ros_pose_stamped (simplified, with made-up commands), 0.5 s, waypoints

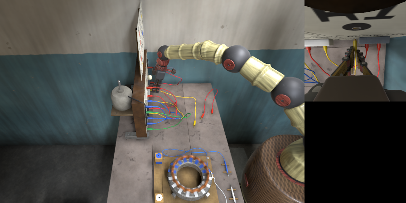R 708 -495 75, 20 4 -98, 11 -99 -2, 7. Base. Camera 596 461 984, 10 -68 -73, -99 -11 -3
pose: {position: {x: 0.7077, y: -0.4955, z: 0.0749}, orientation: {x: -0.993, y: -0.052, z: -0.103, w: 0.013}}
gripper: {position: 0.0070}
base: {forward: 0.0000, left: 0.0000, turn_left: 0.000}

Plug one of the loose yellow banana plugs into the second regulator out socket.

pose: {position: {x: 0.7247, y: -0.4984, z: 0.0783}, orientation: {x: -0.992, y: -0.047, z: -0.115, w: 0.012}}
gripper: {position: 0.0049}
base: {forward: -0.0003, left: 0.0001, turn_left: -0.001}
